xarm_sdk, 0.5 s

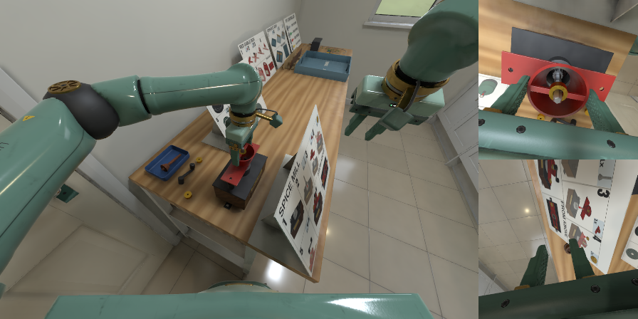R 416 -278 1170, 26 -10 -96, 38 92 0, 32. L 477 -12 1040, 0 0 -100, -89 45 0, 81. Base. Head 0 49. Camera 132 -1 1407, 65 0 -76, 0 -100 0
right.set_servo_cartesian([416.4, -278.1, 1170.1, 179.8, 16.2, 157.6])
right.set_gripper_position(251)
left.set_servo_cartesian([477.3, -12.2, 1039.5, -179.9, -0.3, -116.9])
left.set_gripper_position(629)
base.move(0.0, 0.0, 0.0)
head.move(-0.3, 49.4)

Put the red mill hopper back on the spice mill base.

right.set_servo_cartesian([415.9, -278.1, 1170.3, 179.8, 16.3, 157.5])
left.set_servo_cartesian([476.7, -12.0, 1032.1, -179.5, 0.0, -117.4])
left.set_gripper_position(552)
base.move(0.1, 0.0, 0.0)
head.move(-0.1, 49.3)
